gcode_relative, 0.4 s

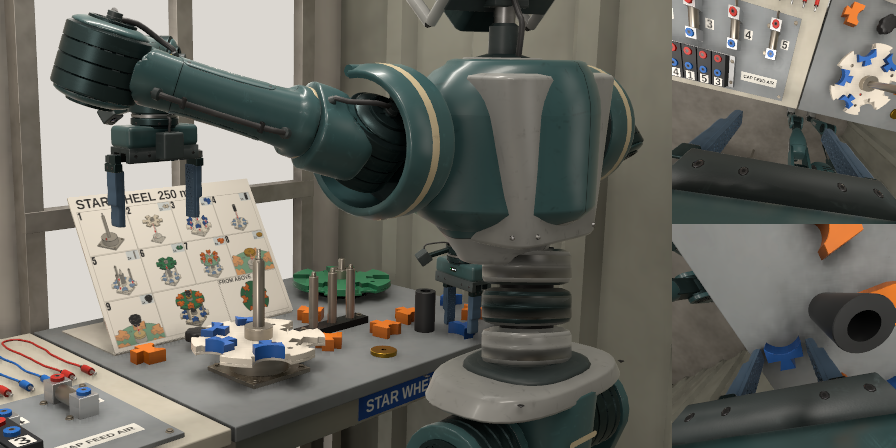R 358 -367 26, 0 1 -100, 97 -22 0, 59. L 378 300 311, 0 0 -100, 1 -100 0, 110. Base. Camera -675 995 527, 70 -69 -18, -70 -71 1

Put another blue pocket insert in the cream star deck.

T1 G91 G1 X0.0 Y0.0 Z0.0 A0.0 B0.0 C0.0 S35.9
